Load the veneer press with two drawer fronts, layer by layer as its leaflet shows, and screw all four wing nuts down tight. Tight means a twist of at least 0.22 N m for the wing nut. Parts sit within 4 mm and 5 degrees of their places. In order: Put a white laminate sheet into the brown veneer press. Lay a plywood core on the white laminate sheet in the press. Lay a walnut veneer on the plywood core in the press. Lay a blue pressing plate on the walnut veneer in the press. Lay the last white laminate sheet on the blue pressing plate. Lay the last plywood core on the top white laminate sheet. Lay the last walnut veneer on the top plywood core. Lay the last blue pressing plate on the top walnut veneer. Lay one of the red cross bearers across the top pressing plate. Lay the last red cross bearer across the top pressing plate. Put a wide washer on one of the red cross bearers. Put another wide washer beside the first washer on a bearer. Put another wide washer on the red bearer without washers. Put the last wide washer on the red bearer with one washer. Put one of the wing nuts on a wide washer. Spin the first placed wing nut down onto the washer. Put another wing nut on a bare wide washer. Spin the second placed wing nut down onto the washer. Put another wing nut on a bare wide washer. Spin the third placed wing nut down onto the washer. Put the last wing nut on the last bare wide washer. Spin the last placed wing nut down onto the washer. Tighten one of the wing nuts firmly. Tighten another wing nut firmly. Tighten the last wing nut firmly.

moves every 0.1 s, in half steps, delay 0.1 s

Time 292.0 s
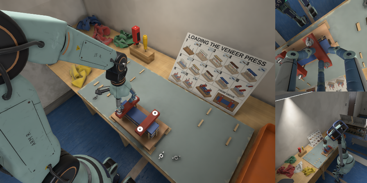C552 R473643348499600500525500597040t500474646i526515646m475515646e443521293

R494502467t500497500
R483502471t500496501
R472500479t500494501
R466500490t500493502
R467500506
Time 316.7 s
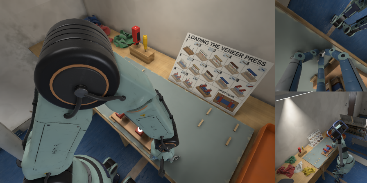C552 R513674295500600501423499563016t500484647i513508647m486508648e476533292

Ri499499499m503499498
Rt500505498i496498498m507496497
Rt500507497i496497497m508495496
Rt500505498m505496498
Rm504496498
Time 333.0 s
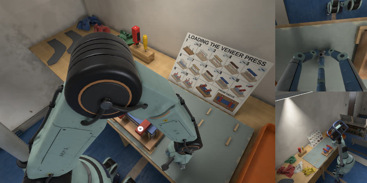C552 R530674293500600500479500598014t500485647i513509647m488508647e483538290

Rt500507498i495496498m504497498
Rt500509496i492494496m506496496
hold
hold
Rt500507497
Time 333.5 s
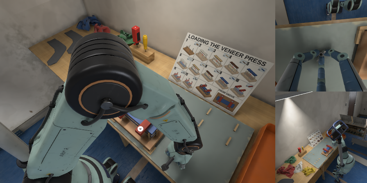C552 R530674293500600500479500598012t500486647i512508646m489507647e483538290

Rt500506498i496495498m503497498
hold
R500488500
R498472502
R485454509500508500500i496494497
R471440517500518500500
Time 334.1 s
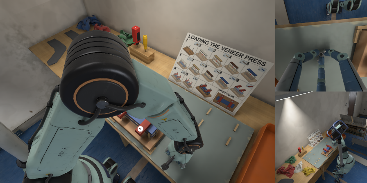C552 R529670293500600500480500598012t500486647i512508647m489508647e479535290

R454430528500532500500
R442426537500546500500i495494497m504496498
R434422542500554500500t500507497m505496497
R430422543500556502500t500508496i494493496m505495497
R430424543500556502500
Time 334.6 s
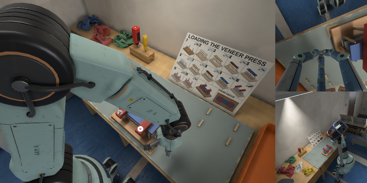C552 R517653301501600500512500599012t500486647i512508646m489507646e460525289

R434430540500556502500
R436446540500554502500
R438468539500550502500i494493497
R443484536500542502500
R451494531500530502500
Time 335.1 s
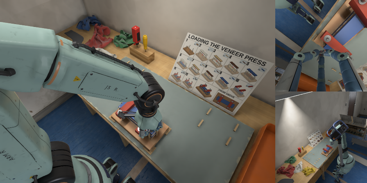C552 R497636313501600500562500578012t500486647i512508647m489507646e436519282

R469500520502518502500
R487500508
hold
hold
hold
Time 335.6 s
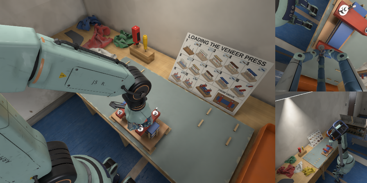C552 R491636317500600501571500571012t500486647i512508647m489507646e434518281

hold
Ri494493496m504496498
hold
hold
R502514500501498504500
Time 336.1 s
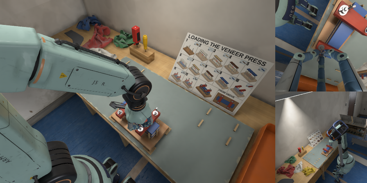C552 R491636317500600501570500571012t500486647i512508647m489507647e434518281

R504528499503494506500
R504526501
R500516500500498502500
R498510500
R500506500
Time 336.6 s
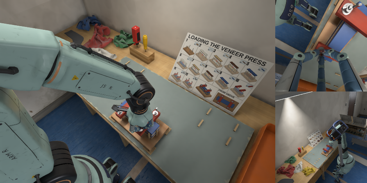C552 R492641317497600502568501573012t500486647i512508647m489507647e439519284

R500504500
R500504500
hold
hold
hold
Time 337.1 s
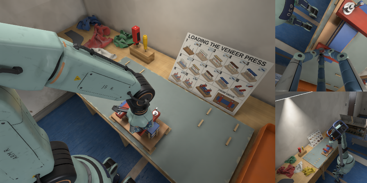C552 R492642317497600502568501573012t500486647i512508647m489507647e440519284

R500504500
R500508500
R500510500
R500508500
R500506500
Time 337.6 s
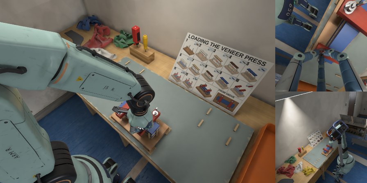C552 R492644317497600502568501573012t500486647i512508647m489507647e441520285

R500504500i494492496m503496498
R500504500
hold
R500500500
hold
Rt500506497i496495497m502497498
R500500500499500496500t500502499i499498499m501499499
R500500500497500492500t500499500i501500500m499501500
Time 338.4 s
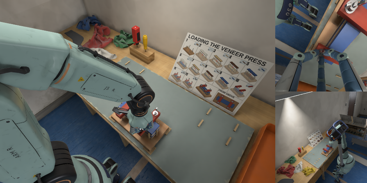C552 R492644317497600502568501573012t500485647i512508647m489507646e441520285

R500500502t500497500i503501500m497502500
Rt500495500i504502500m495502500
R502498502t500484499i515508500m486507500
R503496504t500487499i512506500m488506500
R503494506t500492499i508504500
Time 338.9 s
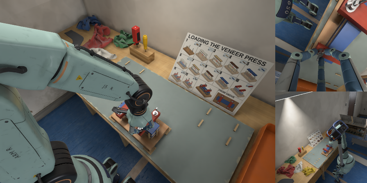C552 R492644317500600500568500573033t500474647i521512647m480512646e440519285

R503496506t500499500
R503496506
R503496508t500501500
R497496517
R490500526
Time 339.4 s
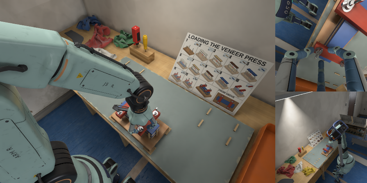C552 R493643319500600500568500573043t500470647i526515647m475515646e441520285

R495500531
R508500531
R523500526
R530500519
R533500504
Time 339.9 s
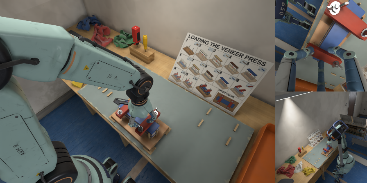C552 R494643326500600500568500573045t500468647i526515647m475515646e444521288

R533502492t500504499
R527502479t500505499
R519500470
R504500465
R490500465
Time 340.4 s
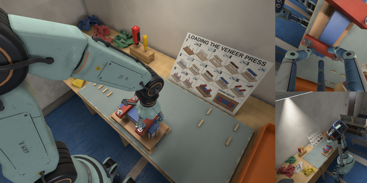C552 R501643322500600500569500573041t500474646i526515647m475515646e446521288

R477500474t500498501
R471502483t500496501
R467502496t500494501
R465500508t500493502
R473500521
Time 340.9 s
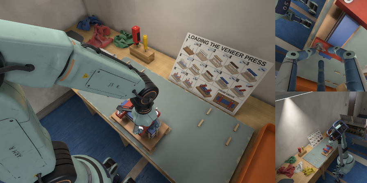C552 R495643318500600500568500573041t500473646i526515647m475515646e441520285

R483500529t500496501
R498500535
R510500535
R523500526t500502499
R529502517t500504499
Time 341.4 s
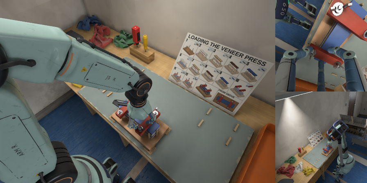C552 R493643325500600500568500573046t500466648i526515647m475515646e443520287

R533500502t500506499
R533500490t500507499
R528500477t500507499
R519500468t500505499
R502500465
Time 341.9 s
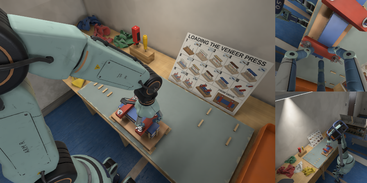C552 R500643325500600500569500573042t500472646i526515647m475515646e447521289

R488502468
R477502474t500497500
R469500483
R465500498t500494502
R467502510t500493502
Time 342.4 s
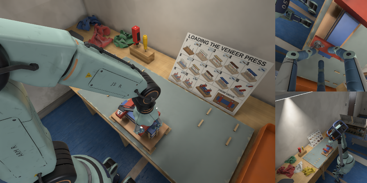C552 R497643318500600501568499573039t500476645i526515647m475515646e443520286

R476500523t500494502
R485500531t500495501
R500500535
R512500534
R523500526t500502500
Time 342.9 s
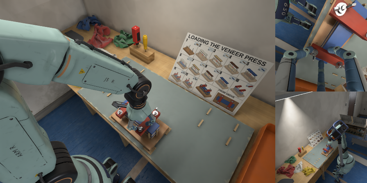C552 R492643323500600500568500573046t500466647i526515647m475515646e442520286

R527502515t500504499
R522500508t500506499
Rt500508499
Rt500509498
Rt500508498
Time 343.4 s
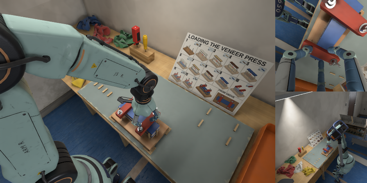C552 R497643327500600500569500573046t500466648i526515647m475515646e446521289

Rt500506498
R506500497
R517500491
R525500483
R522500474
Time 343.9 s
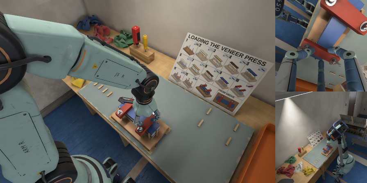C552 R499643326500600500569500573041t500473646i526515647m475515646e447521290

R512500467
R496502466t500498501
R483502471t500496501
R474502478t500494502
R471498487t500493502
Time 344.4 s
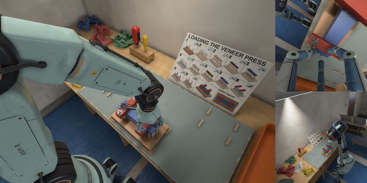C552 R500643319500600501568500573039t500476645i526515647m475515646e445521287

R481492493t500492502
R491484497t500492502
R496472501
R498470502t500496501
R500482500t500501500
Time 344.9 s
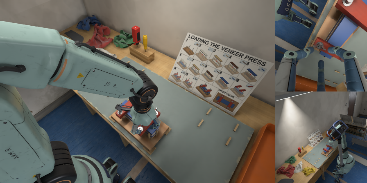C552 R496640317500600500568500573044t500468647i526515647m475515646e440519284

Rt500503499
hold
hold
R505494507500454500500t500508500i495498500m504498500
R513490516500410500500t500510500
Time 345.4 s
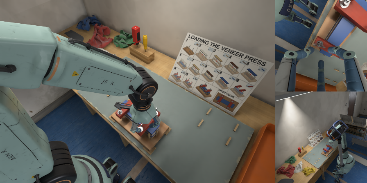C552 R496637317500600500568500573043t500470646i526515647m475515646e438519283

R521492529500394500500t500505500i495497500m504498500
R527494540500392502500t500504500i495497500m504498500
R533496547500390502500m504498500
R535498549500390500500t500501500i499499500m501499500
R535502547500388500500t500504499i495497498m504497499
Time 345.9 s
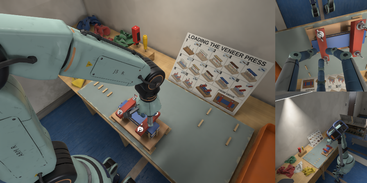C552 R502635325499600500481500598027t500479647i519511647m480512646e444520287

R530506541500390500500t500501500i499499500m502499500
R522510533500392500500t500503499i496498498m504498498
R514510522502400500500t500498501i501501501m500500501
R508506511502434500500
hold
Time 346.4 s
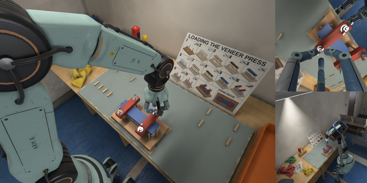C552 R509637335499600500407500536021t500482646i516509646m484510646e452524294

hold
R500500500500500500500
hold
hold
hold
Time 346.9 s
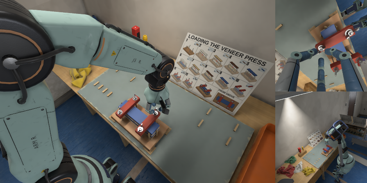C552 R509637336500600500403500526024t500480647i517510647m482510647e453524294

R508502501500472500500
R516506501500442500500
R515510503500430500500
R505510505500434500500
R501514504500460500500
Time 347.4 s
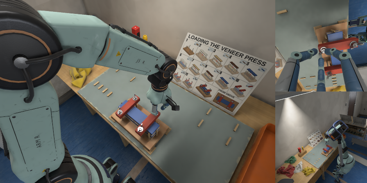C552 R512639336500600500401500486024t500480647i517510647m482510647e454525295

R498520500
R500520498500504500500
R500518498500516500500
R501512496500552500500
R499504492500588500500
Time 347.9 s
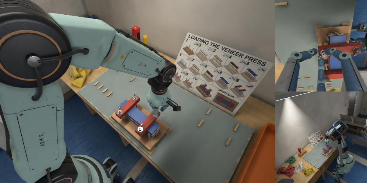C552 R512644336500600500401500485024t500480647i517510647m482510647e457526297

R498500490500602498500
R497500492500606498500
R495500493500608500500m501498499
R493500493502608500500
R493500495500604498500i499504500
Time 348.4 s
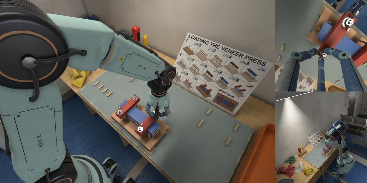C552 R511644334499600500431500572024t500480647i518508647m482511647e456526296

R491500497500606498500
R492500499500608500500m502498499
R492500499500608500500i500505500
R490500502500606500500
R491500506500608500500i500505500
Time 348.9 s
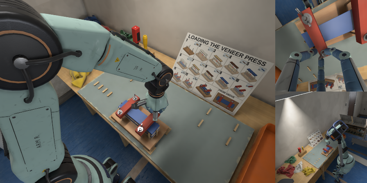C552 R509644333500600500523500597024t500480647i517509646m482511647e455525295

R493500507500608500500
R495500507500606498500i500505501
R495500507500606498500i500506501m503498498
R497500509502590500500
R500500502502514500500
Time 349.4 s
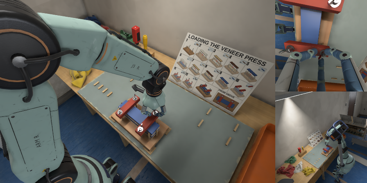C552 R507644335500600500596500528024t500480647i517510646m482510646e454525296

R503500495500430500500
R507496493500390502500i501504501
R507494493500384502500i501501501m500500501
R509488492500382500500i501497500m499501501
R509482496498382500500i500496500
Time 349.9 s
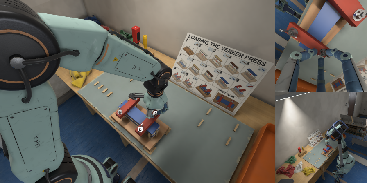C552 R508642333500600501539499592024t500480647i518513647m484509646e454524295

R510482500498382500500m499501501
R511484502500384500500
R509490503500386502500
R507498503500388500500
R507502505500390500500
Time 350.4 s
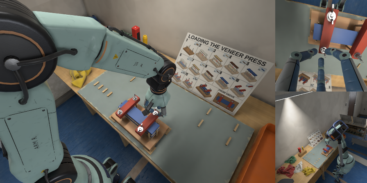C552 R511639334500600500445499584024t500480647i517510647m483510647e453524294

R505500507500392500500
R504500509498390500500
R502500510498390500500
R500502510500392502500
R499502508500398502500
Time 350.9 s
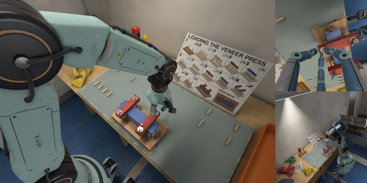C552 R512639336500600500401499487024t500480647i517510647m483510647e455525296

R499510504500436500500
R500518502
R500520500502502500500
R500518500502510500500
R500510498500508500500
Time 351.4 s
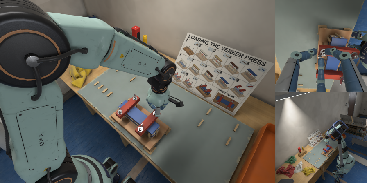C552 R512643337500600500408500462024t500480647i517510647m483510647e456526297

hold
R500500500500502500500
hold
R500500500500508500500
R501500496500546500500
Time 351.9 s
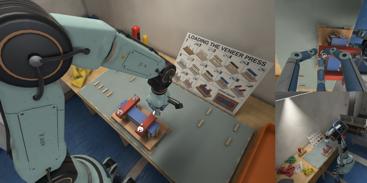C552 R512644337500600500406500465024t500480647i517510647m483510647e457526297

R501500492500590500500
R498502490500610498500
R496502491500614498500m501498499
R497500492500612500500i499503500
R495500493500614500500i499504500
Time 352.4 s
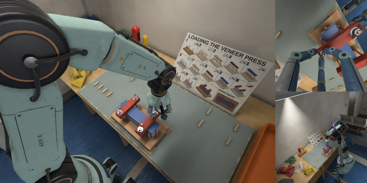C552 R511644335500600500413500549024t500480647i518507647m482511647e456526297

R493502495500614498500i499505500m501497499
R491500495500614498500
R489500498500614500500i499506500m502497499
R490500500500614500500
R492500503500612500500i499506501
